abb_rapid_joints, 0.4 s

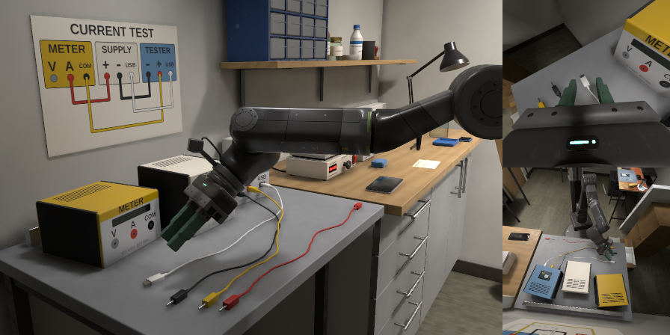R joints 4 37 53 38 56 -54, 768 13 72, 59 47 -65, 62 -79 0, 37. Torso joints 207. Camera 477 668 369, 21 -95 -24, -98 -22 -2
MoveAbsJ [4.0,37.0,53.2,38.0,55.7,-54.3], vmax, fine, tool0;
g_MoveTo 36.9;
Set_torso [207.1];

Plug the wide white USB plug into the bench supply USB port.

MoveAbsJ [3.1,39.1,52.3,39.7,55.6,-57.1], vmax, fine, tool0;
